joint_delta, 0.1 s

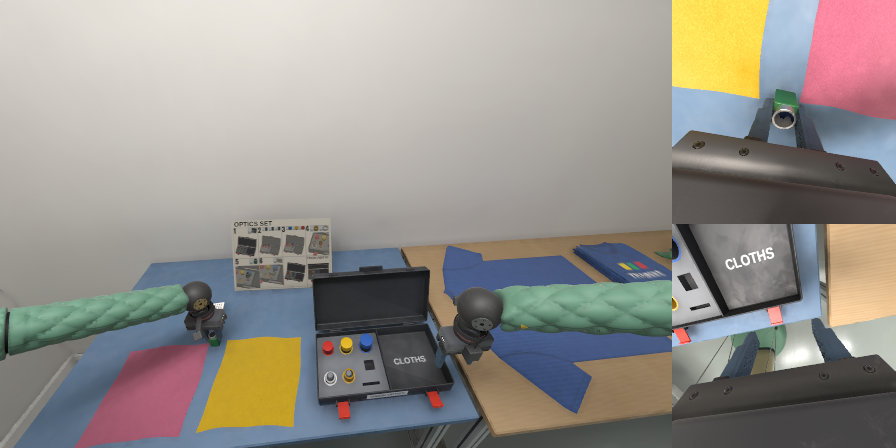R joints 93 65 -123 134 -112 67 -115, 503 -294 183, 0 0 -100, 13 -99 0, 70. L joints 60 66 -92 105 68 -65 49, 642 436 37, 0 1 -100, -7 100 1, 28. Torso joints 857. Base. Camera 151 3 836, 83 2 -55, 2 -100 0

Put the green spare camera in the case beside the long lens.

L515504491508505497503488 B500500500
